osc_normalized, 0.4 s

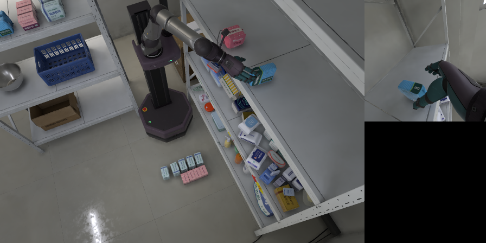R 695 311 1462, 2 82 -58, 100 3 7, 95, tips 15 -8 124, 21 102 125, 4 102 125, -12 102 121, -28 101 104. Camera 1296 -212 2365, -46 13 -88, 38 92 -6

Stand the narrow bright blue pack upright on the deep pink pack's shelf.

[-0.084, -0.498, 0.067, 0.007, 0.067, -0.101, -0.98, 0.000, 0.000, 0.000, 0.000, 0.000, 0.000, 0.000, 0.000, 0.000, 0.000, 0.000, 0.000, 0.000, 0.000, 0.000]
